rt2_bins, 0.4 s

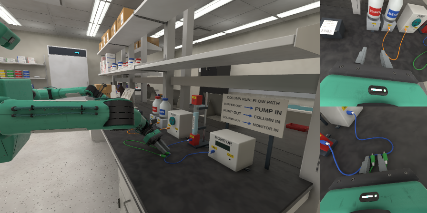R 742 -178 924, 41 -70 -59, -86 -50 0, 24. L 607 398 1093, 84 -12 -53, -15 -99 0, 43. Base. Camera 358 -808 1293, 47 86 -18, 88 -48 2

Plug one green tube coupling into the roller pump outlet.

0 127 127 121 128 128 128 198 128 128 128 128 128 128 156 128 128 128
